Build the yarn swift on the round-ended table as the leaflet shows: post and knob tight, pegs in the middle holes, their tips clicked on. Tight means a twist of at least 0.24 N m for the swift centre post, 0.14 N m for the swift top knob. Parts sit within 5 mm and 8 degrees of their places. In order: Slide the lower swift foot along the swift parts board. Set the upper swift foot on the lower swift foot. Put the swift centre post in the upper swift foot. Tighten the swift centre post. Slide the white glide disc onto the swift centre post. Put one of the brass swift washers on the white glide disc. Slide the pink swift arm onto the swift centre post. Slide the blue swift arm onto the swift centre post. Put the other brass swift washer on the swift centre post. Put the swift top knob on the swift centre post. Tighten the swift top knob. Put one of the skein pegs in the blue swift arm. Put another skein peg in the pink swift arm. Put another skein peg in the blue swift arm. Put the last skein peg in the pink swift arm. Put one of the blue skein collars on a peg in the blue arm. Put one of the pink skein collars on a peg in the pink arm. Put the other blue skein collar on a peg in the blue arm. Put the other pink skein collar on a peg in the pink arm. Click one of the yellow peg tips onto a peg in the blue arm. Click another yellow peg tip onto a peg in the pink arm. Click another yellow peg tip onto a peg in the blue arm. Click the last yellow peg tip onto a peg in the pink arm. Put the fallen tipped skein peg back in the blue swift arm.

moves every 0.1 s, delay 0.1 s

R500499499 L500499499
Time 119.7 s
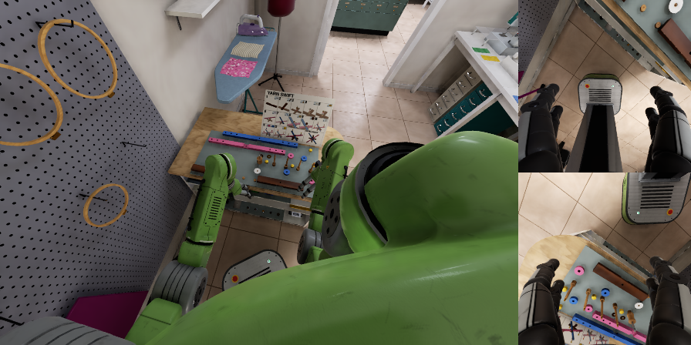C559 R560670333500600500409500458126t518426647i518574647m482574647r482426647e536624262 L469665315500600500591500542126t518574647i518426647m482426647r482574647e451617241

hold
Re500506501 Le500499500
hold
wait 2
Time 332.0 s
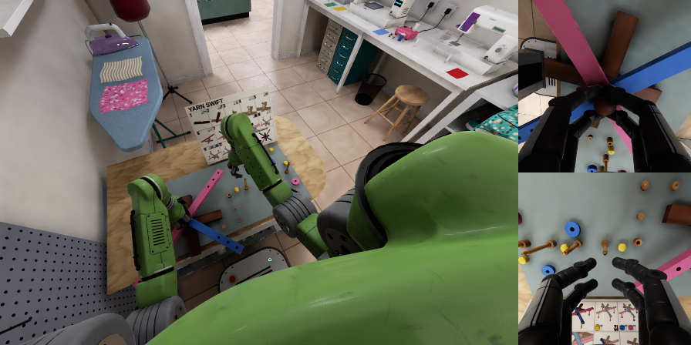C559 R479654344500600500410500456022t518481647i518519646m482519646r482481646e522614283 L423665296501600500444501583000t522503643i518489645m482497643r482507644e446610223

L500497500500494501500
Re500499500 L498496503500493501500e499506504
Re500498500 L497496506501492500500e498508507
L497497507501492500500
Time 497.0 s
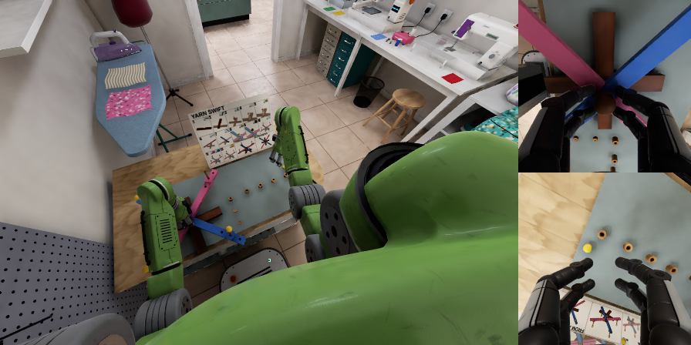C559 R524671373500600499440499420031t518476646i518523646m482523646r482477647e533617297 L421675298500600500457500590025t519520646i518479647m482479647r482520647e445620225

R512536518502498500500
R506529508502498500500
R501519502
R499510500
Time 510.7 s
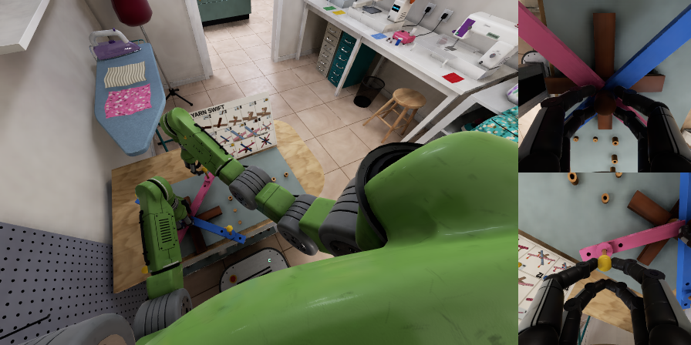C559 R434654348500600500446500416014t518485645i518515645m482506646r482496646e493605299 L421673298500600500457500590025t518520646i518479646m482480647r482520647e445620226

R501500499
R497499500
R497499501
hold
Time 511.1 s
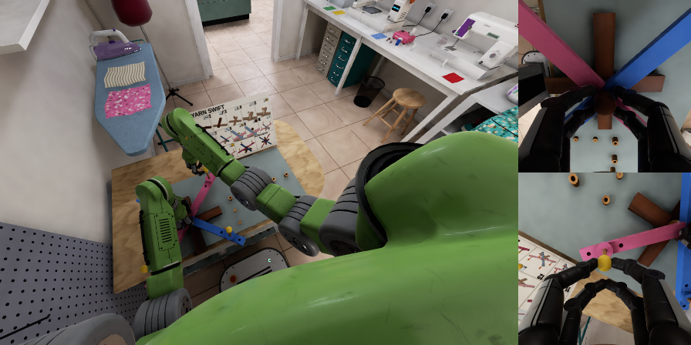C559 R434654348500600500446500416014t518485645i518515645m482506646r482496646e492604299 L421673298500600500457500590025t518520646i518479646m482480647r482520647e446620226

hold
hold
hold
hold
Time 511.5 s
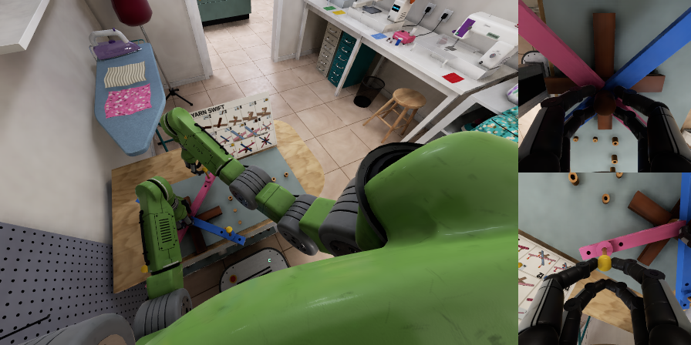C559 R434654348500600500446500416014t518485645i518515645m482506646r482496646e492604299 L421673298500600500457500590025t518520646i518479646m482480647r482520647e446620226

hold
R502500498
hold
R501499499
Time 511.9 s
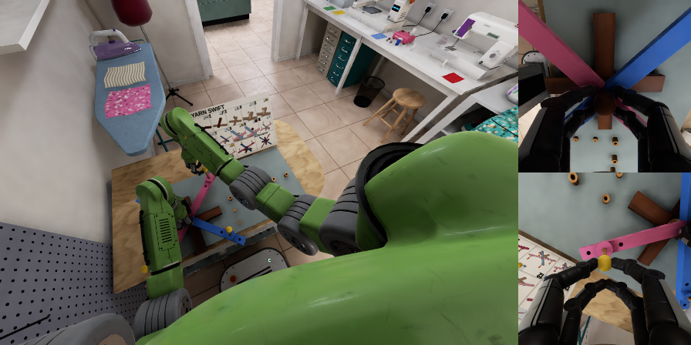C559 R434654348500600500446500416014t518485645i518515645m482506646r482496646e492605299 L421673298500600500457500590025t518520646i518479646m482480647r482520647e446620226

hold
hold
hold
R497500500
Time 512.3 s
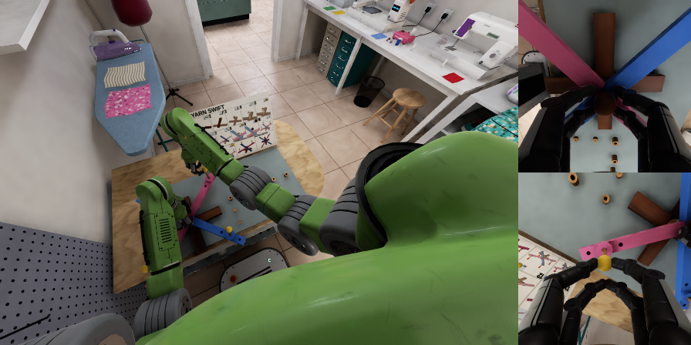C559 R434654348500600500446500416014t518485645i518515645m482506646r482496646e492605299 L421673298500600500457500590025t518520646i518479646m482480647r482520647e446620226

R494499501
R494499502
R496499501
R501499499
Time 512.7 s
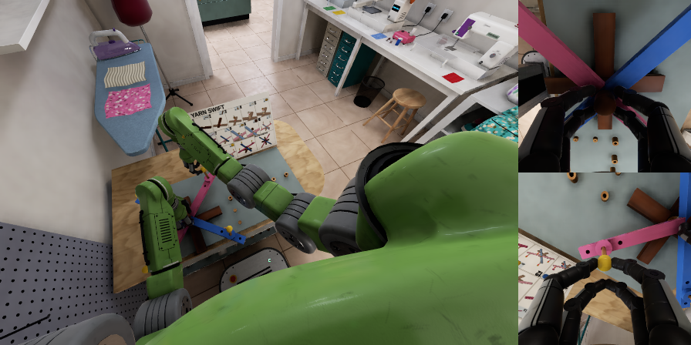C559 R432655349501600499446500416014t518485645i518515645m482506646r482496646e490603300 L421673298500600500457500590025t518520646i518479646m482480647r482520647e446620226

R506499497
R509499497
R509499497
R508499498
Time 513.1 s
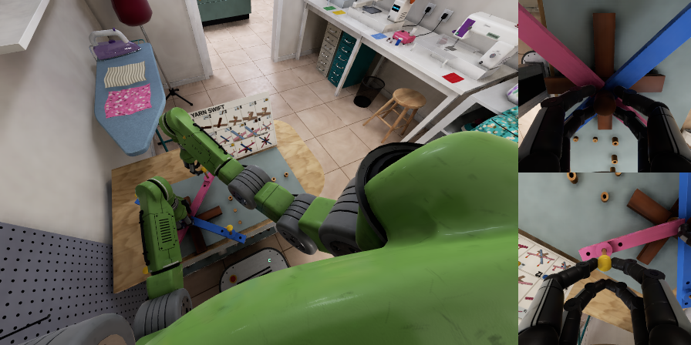C559 R434654348500600500446500416014t518485645i518515645m482506646r482496646e492605299 L421673298500600500457500590025t518520646i518479646m482480647r482520647e446620226

R506500498
R501499500
R497499501
R497499500
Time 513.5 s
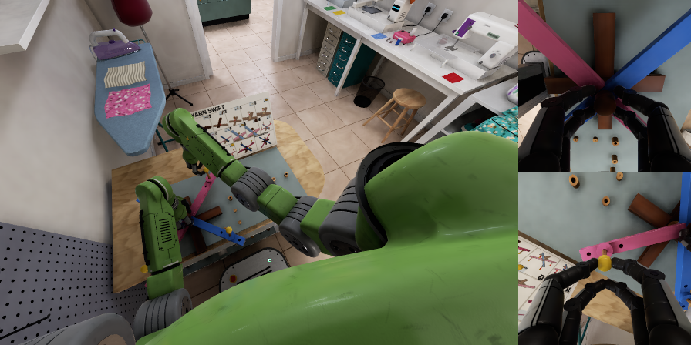C559 R435654348500600500446500416014t518485645i518515645m482506646r482496646e492605299 L421673298500600500457500590025t518520646i518479646m482480647r482520647e445620226

hold
R501500499
hold
hold
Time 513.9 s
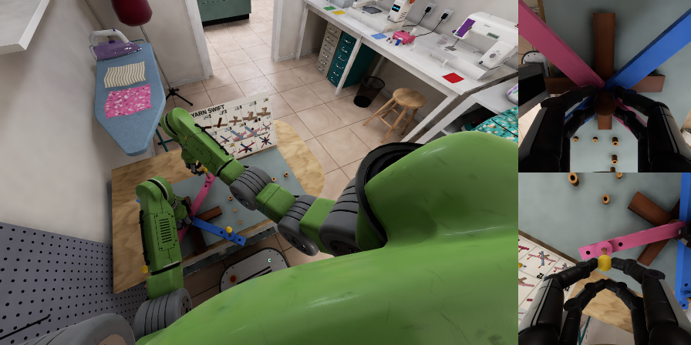C559 R434654348500600500446500416014t518485645i518515645m482506646r482496646e492605299 L421673298500600500457500590025t518520646i518479646m482480647r482520647e446620226

R497499500
R494499501
R493499502
R496500501
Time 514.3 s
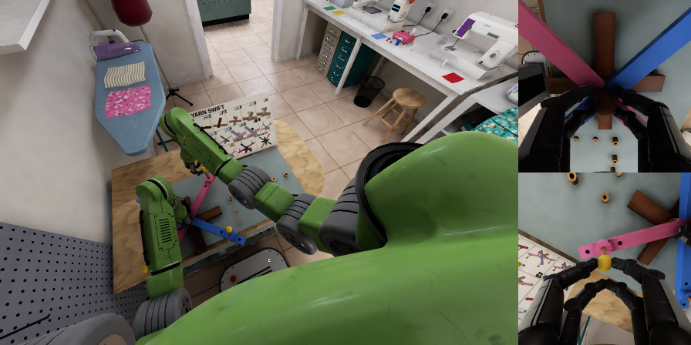C559 R432654349501600499446500416014t518485645i518515645m482506646r482496646e490604300 L421673298500600500457500590025t518520646i518479646m482480647r482520647e446620226

R501499499
R507499497
R509499497
R509499498
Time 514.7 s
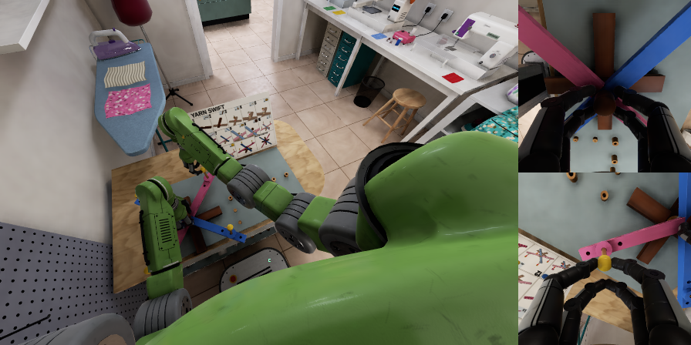C559 R433654348500600500446500416014t518485645i518515645m482506646r482496646e492605299 L422673298500600500457500590025t518520646i518479646m482480647r482520647e446620226

R508499498
R505500498
R501500499
R497499500
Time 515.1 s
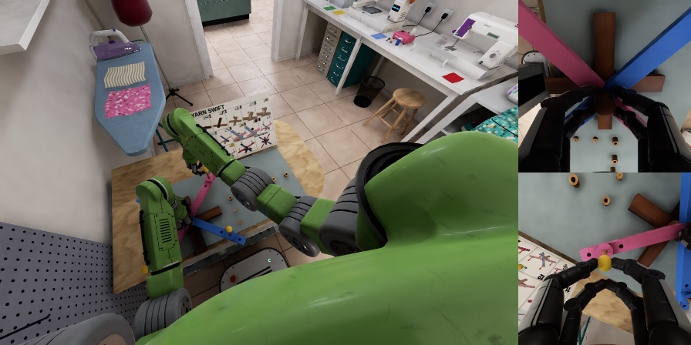C559 R435654348500600500446500416014t518485645i518515645m482506646r482496646e493605299 L421673298500600500457500590025t518520646i518479646m482480647r482520647e446620226

hold
R499499500
hold
hold
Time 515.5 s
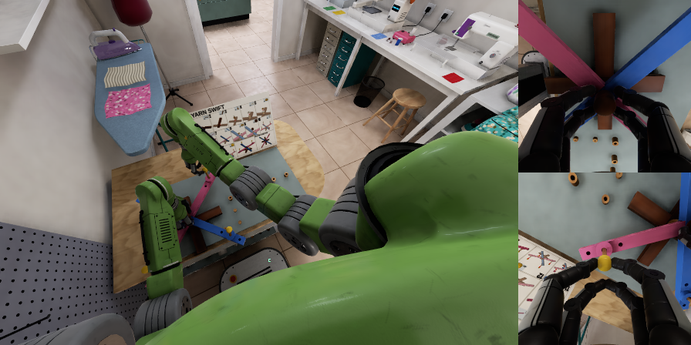C559 R434654348500600500446500416014t518485645i518515645m482506646r482496646e492605299 L422673298500600500457500590025t518520646i518479646m482480647r482520647e446620226

hold
hold
Rt500513495i500479491m500479489r500522488
Rt500501499i500498499m500498499r500502499
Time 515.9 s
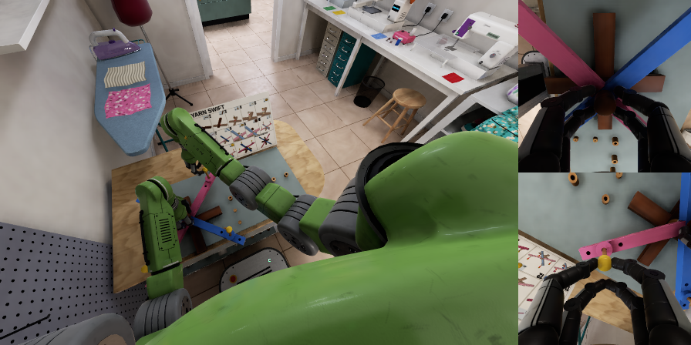C559 R434654348500600500446500416014t518485645i518515645m482506646r482496646e492605299 L421673298500600500457500590025t518520646i518479646m482480647r482520647e446620226

Rt500499500i500501500m500501500r500499500
Rt500499500i500501500m500501500r500499500
Rt500499500i500501500m500501500r500499500
Rt500498499i500502499m500502499r500498499
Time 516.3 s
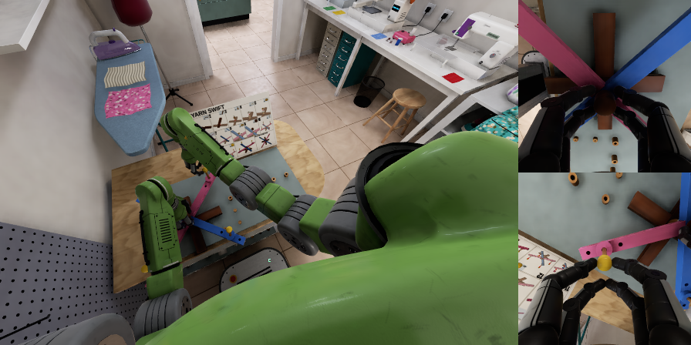C559 R434654348500600500446500416019t518483646i518518646m482508646r482494647e492605299 L421673298500600500457500590025t518520646i518479646m482480647r482520647e446620226

Rt500491500i500509500m500511500r500489499
Ri500509501m500514500r500484500
Rt500495501i500506501r500486500
Rt500500501i500501501
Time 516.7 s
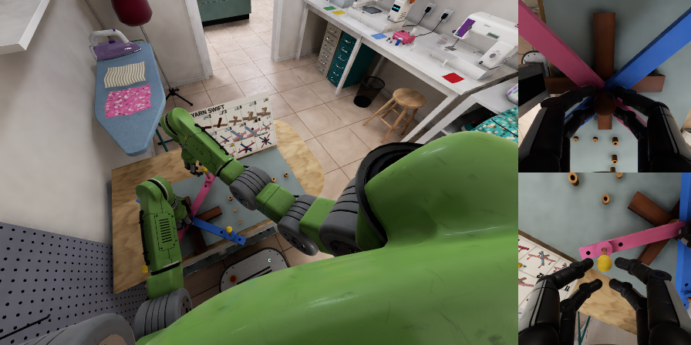C559 R434654348500600500446500416035t518474646i518525646m482519646r482483646e492605299 L421673298500600500457500590025t518520646i518479646m482480647r482520647e446620226

Rt500503500i500498500r500496500
Rt500502500i500497500
R501498499m500501500 L501498499
R501492499e499491501 L501492499e500492501
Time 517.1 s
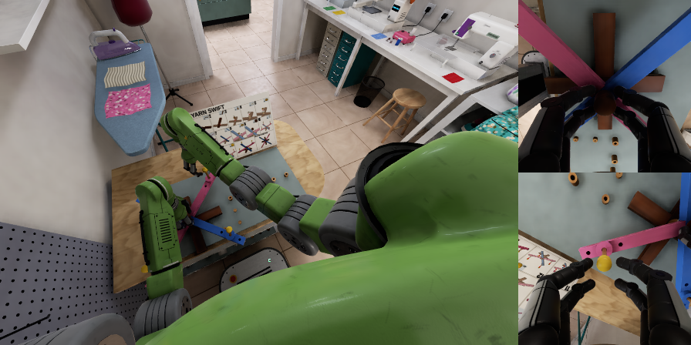C559 R434654348500600500446500416031t518476646i518524646m482523646r482477646e492605299 L421673298500600500457500590025t518520646i518479646m482480647r482520647e446620226

R501484499e499482501 L501484500e500483501
R501476500e499475501 L501476500e500476501
R502473499e499474501 L501473499e500475501
R501471499e499474501 L501471499e500474501
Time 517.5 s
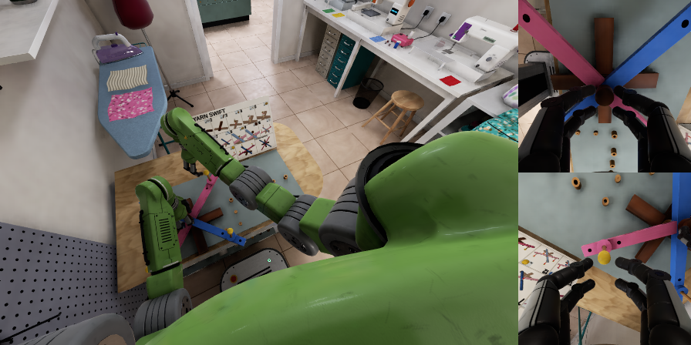C559 R434654348500600500446500416031t518476646i518523646m482523646r482477646e492604299 L422673298500600500457500590025t518520646i518479646m482480647r482520647e446620226

R501474499e499475501 L501474499e500475501
R501479500e499477501 L501480500e500478501
R501488500e500485501 L501488500e500486501
hold
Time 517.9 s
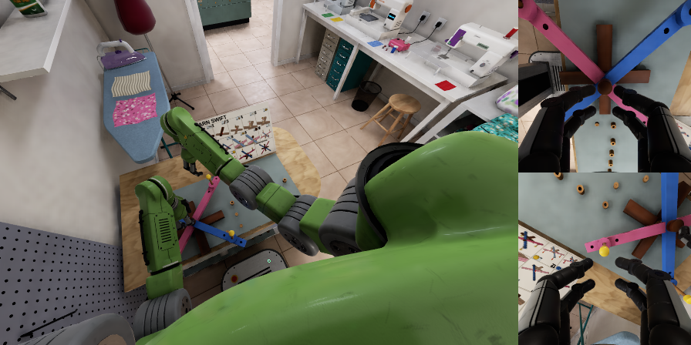C559 R434654348500600500446500416031t518476646i518523646m482523646r482477646e492604299 L422673299500600500457500590025t518520646i518479646m482480647r482520647e446620226

R501499499
hold
hold
hold
B496498500
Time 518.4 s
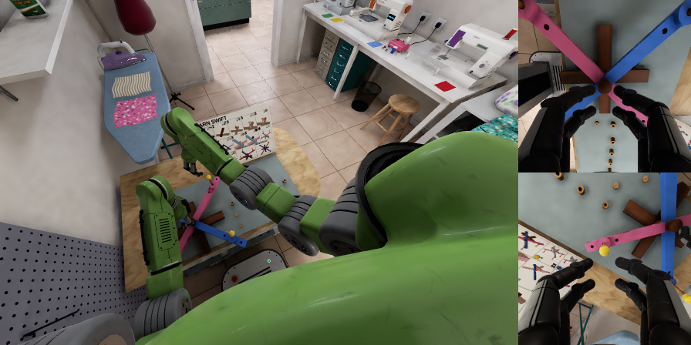C559 R434654348500600500446500416031t518476646i518523646m482523646r482477646e492604299 L422673298500600500457500590025t518520646i518479646m482480647r482520647e446620226

B485494500
B470487499
L504497496 B458482499
B452479499
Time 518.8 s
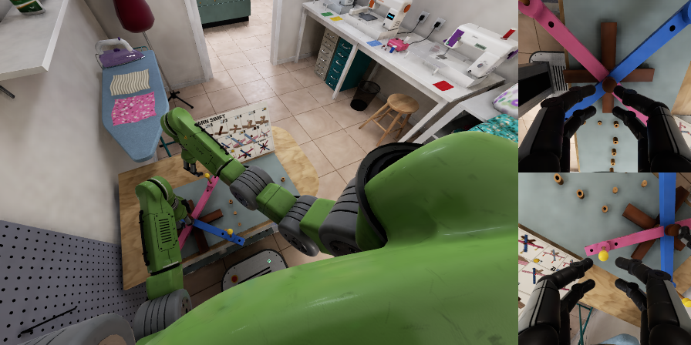C559 R436655347501600499446500416031t518476646i518523646m482523646r482477646e498604294 L423673297501600499457501590025t518520646i518479646m482480647r482520647e451619221

B453480499
B461484498
B476490499
hold
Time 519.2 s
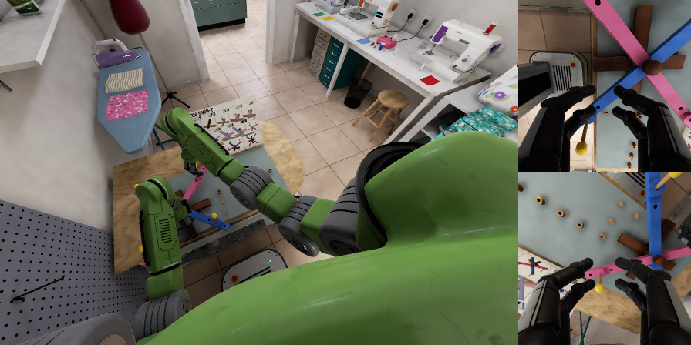C559 R433653349500600500446500416031t518476646i518523646m482523646r482477646e490604302 L420672300499600501457499590025t518520646i518479646m482480647r482520647e443620228

hold
hold
hold
hold
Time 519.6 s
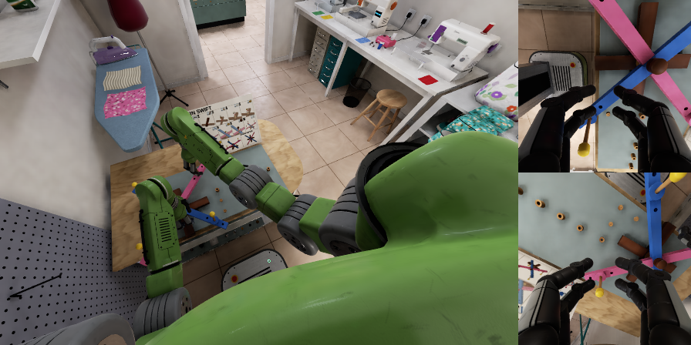C559 R435655348501600499446500416031t518476646i518523646m482523646r482477646e494604298 L422673298500600499457501590025t518520646i518479646m482480647r482520647e447619224

hold
hold
hold
hold
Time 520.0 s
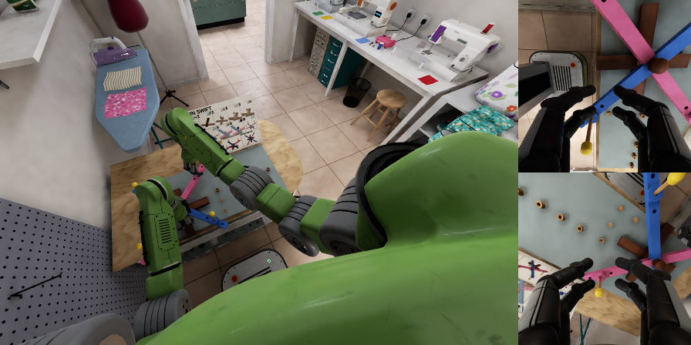C559 R434654348500600500446500416031t518476646i518523646m482523646r482477646e491604300 L421673299500600500457500590025t518520646i518479646m482480647r482520647e445620227

hold
hold
hold
Re500499501 Le499507502
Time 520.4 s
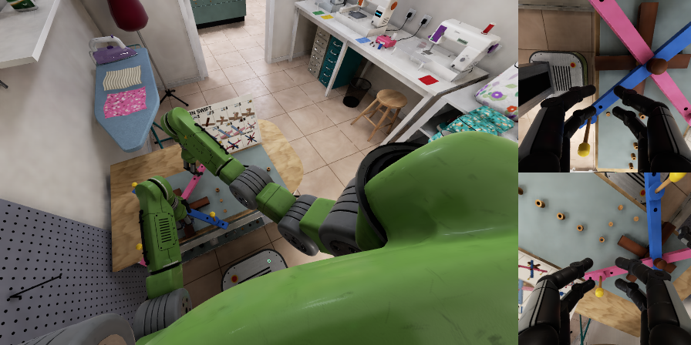C559 R434654348501600499446500416031t518476646i518523646m482523646r482477646e493604299 L422673298500600500457500590025t518520646i518479646m482480647r482520647e446620225

Lt500499500m500501500r500499500
R502500492t500504500i500496500m500496500r500504500 L495495496i500501500m500502500
R503500482 L486488491t500495499i500507498m500508498r500493498
R505503468500498500500t500504500i500496500m500496500r500504500 L478484485500495500500t500498500i500503500m500503500r500497500
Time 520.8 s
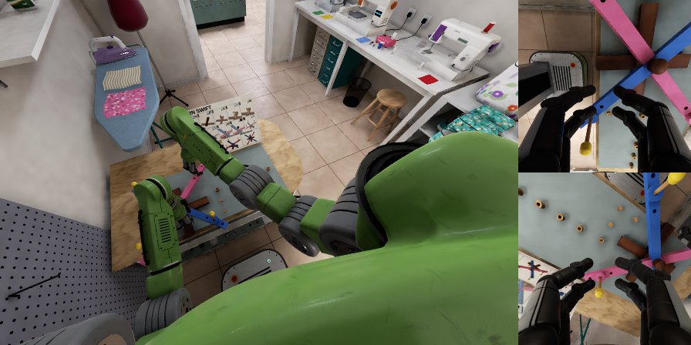C559 R434653346500600500446500416027t518478646i518521646m482522646r482478646e493604297 L420670297500600500457500590023t518519646i518480646m482481647r482519646e446619225

R506504458500494500500t500501500i500499500m500499500r500501500 L473483481500488500500t500497499i500504499m500504499r500496499
R507507452500491500500t500508497i500489496m500488496r500511496 L470485478500483500500t500501501i500498501m500498501r500502501
R507510451500490500500t500502500i500498500m500498500r500502500e509508484 L469489478500481500500t500499500i500501500m500502500r500498500e497502501
R507514452500490500500t500505499i500492498m500492498r500508498e507502486 L468494479499481501500t500501501i500499501m500498501r500502501e496505502
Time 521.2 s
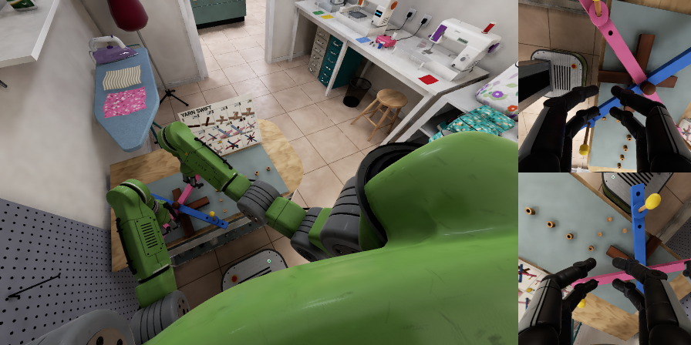C559 R437655329500600500454500411014t518484645i518515645m482514645r482485645e500610286 L408664290501600501442500581018t518517646i518483646m482484646r482516646e445618224

R507516452500489500500t500496502i500504502m500504502r500496502 L467498480499481501500r500501500
R507515455500490500500t500498502 L468501480499482500500
R506514461499492500500t500498501i500504502m500504502r500496502 L469502479499483500500
R504510470499494500500 L474501482500485501500
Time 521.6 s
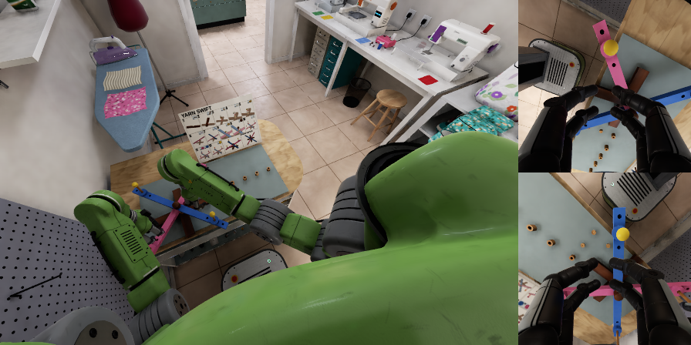C559 R439662310500600501467501406018t518483647i518516646m482516646r482484646e508615276 L394665281501600500422501563019t518517647i518482647m482483647r482517646e443620225

R504507479499495500500 L482501487500489501500
R503503489 L490500493499494501500i500501500
R502501496
R501500499500500500500
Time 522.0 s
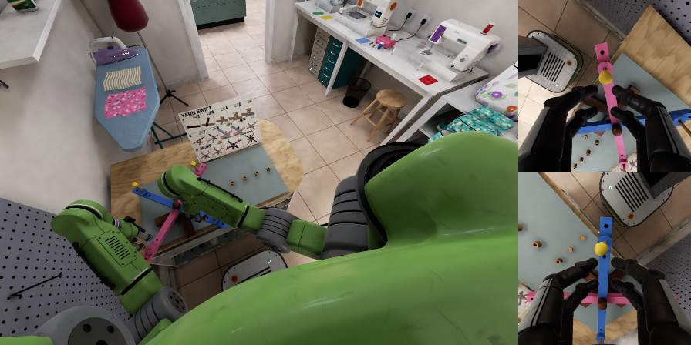C559 R440665303500600500472500404018t518483647i518517647m482517647r482483647e510617274 L387665277501600500414501551019t518517647i518483647m482483647r482517646e442620226

hold
hold
hold
hold
L502499499
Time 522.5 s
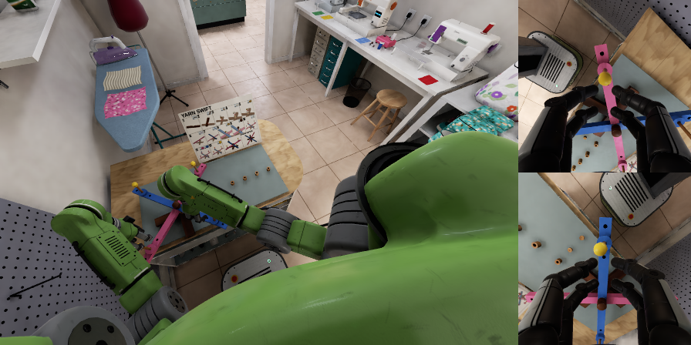C559 R440665303500600500472500404018t518483647i518517647m482517647r482483647e510617273 L387665277500600500414500551018t518517647i518483646m482483647r482517646e442620226

hold
hold
R510500499t500501500i500499500m500499500r500501500
R519502498
R521506498
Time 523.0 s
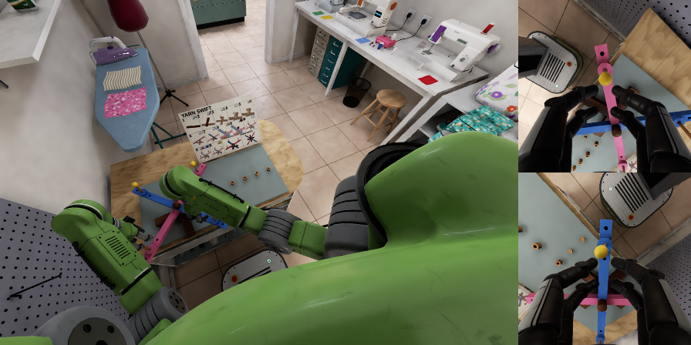C559 R444665302500600500473500404017t518484646i518517647m482517647r482483647e513618272 L387665277500600500414500552018t518517647i518483646m482483647r482517646e442620226

R518511498
R511515499
R504515499
R501509500
